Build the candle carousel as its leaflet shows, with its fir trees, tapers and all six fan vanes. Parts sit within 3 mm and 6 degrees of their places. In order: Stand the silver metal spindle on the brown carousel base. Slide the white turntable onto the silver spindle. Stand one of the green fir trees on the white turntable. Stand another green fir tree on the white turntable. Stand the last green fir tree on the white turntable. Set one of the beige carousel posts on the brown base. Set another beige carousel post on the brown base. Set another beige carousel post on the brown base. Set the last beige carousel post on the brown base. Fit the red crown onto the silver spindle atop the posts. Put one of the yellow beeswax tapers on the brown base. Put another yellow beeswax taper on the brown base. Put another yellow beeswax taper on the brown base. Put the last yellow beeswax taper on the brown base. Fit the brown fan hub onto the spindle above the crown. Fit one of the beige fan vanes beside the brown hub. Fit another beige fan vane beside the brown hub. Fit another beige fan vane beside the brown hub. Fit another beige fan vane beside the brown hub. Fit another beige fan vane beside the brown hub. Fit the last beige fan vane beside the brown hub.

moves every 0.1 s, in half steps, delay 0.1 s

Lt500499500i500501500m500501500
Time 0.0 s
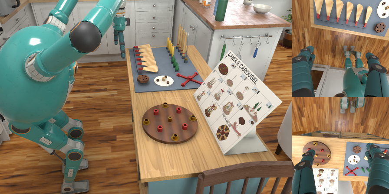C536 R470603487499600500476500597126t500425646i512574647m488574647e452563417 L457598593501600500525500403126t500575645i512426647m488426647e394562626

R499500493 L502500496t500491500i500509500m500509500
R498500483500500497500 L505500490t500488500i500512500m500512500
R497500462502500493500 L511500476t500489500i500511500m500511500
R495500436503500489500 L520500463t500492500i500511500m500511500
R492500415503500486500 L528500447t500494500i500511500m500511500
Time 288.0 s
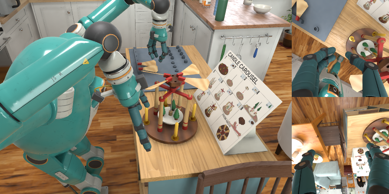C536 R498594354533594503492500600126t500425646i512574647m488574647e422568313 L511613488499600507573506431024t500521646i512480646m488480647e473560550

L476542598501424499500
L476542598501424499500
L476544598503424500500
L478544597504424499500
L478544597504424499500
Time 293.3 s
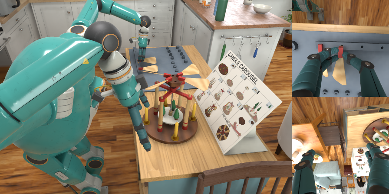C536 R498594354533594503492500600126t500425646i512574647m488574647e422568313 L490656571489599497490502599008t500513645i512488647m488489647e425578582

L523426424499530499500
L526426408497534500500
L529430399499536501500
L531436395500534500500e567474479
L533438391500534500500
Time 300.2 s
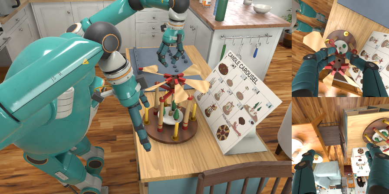C536 R498594354533594503492500600126t500425646i512574647m488574647e422568313 L521605464493600503584505553024t500521645i512480646m488480646e487558525

L467542612503464500500
L467546609501464501500
L468548606501464501500
L468550606501466501500e438516590
L466552608503466503500
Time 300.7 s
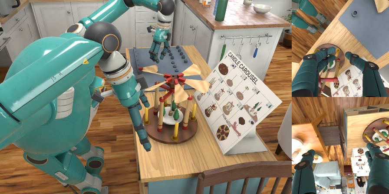C536 R498594354533594503492500600126t500425646i512574647m488574647e422568313 L512618494492600501562504578024t500521645i512480646m488480646e473563553

L468552606503466503500
L466554605501466501500
L468554606503464500500
L466554605503464500500
L468556603501464501500
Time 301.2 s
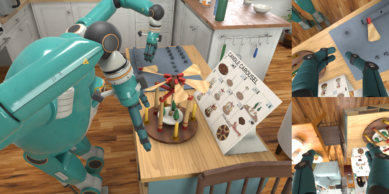C536 R498594354533594503492500600126t500425646i512574647m488574647e422568313 L503633523491600500533503594024t500521645i512480646m488480646e453571572

L468558603501464501500
L469560602503464503500
L469564596503464503500
L471566589503464500500
L477562573503470500500
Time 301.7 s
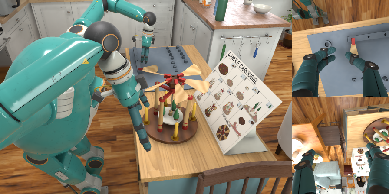C536 R498594354533594503492500600126t500425646i512574647m488574647e422568313 L495650549489599498499502600024t500521645i512480646m488480646e434578581

L484554553501476501500
L490538531500486500500
L495522515501492499500
L498510504
hold
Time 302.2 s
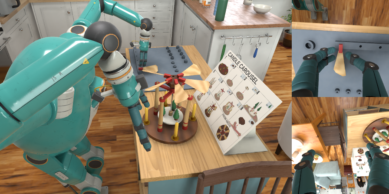C536 R498594354533594503492500600126t500425646i512574647m488574647e422568313 L492659557490599497486501599024t500521645i512480646m488480646e430579582

hold
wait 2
L500504500
L500510500
L499516499499502501500
L499522499
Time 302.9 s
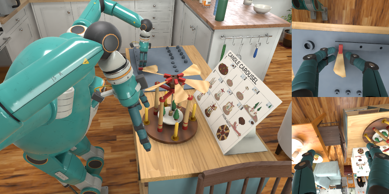C536 R498594354533594503492500600126t500425646i512574647m488574647e422568313 L492660557490599497486501599024t500521645i512480646m488480646e431579581

L500524500
L500524500
L500518500
L500510500
L500504500
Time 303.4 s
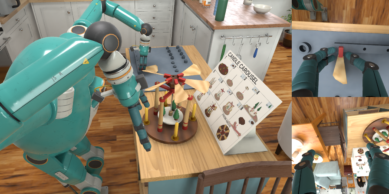C536 R498594354533594503492500600126t500425646i512574647m488574647e422568313 L492666557489599497487502599024t500521645i512480646m488480646e433580581

hold
Lt500497500i500504500m500503500
Lt500496500m500504500
Lt500496500i500505500m500504500
Lt500496500i500505500m500504500
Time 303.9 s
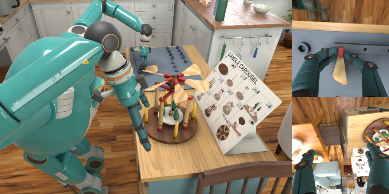C536 R498594354533594503492500600126t500425646i512574647m488574647e422568313 L492666557489599497487502599017t500518645i512484646m488483646e433580581

Lt500496500i500505500m500504500
Lt500496500i500505500m500504500
Lt500496500i500505500m500504500
Lt500501500i500500499m500504500
Li500499499m500502500
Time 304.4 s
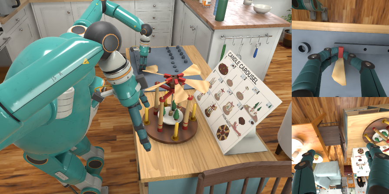C536 R498594354533594503492500600126t500425646i512574647m488574647e422568313 L492666557489599497487502599010t500515646i512488647m488488647e433580581

L500502500t500496499i500504499
Lt500491497i500507498m500503498
hold
hold
Lt500494498m500504499
